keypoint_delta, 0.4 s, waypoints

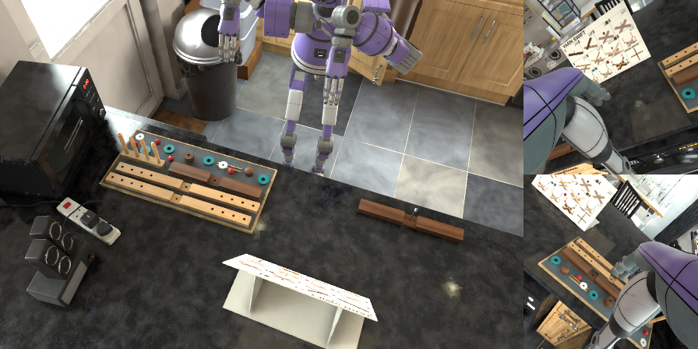R -88 964 1181, 0 100 -1, -17 -1 -99, 96, tips 15 -12 123, 21 106 124, 4 106 125, -13 107 122. L 227 993 1022, 0 100 -1, 17 1 99, 96, tips 15 12 123, 21 -106 124, 4 -106 125, -13 -107 122. Base. Camera 1345, 1 82 57, 100 -1 0

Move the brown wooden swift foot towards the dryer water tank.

R499495495500498503500500503 L499495495500499503500502503
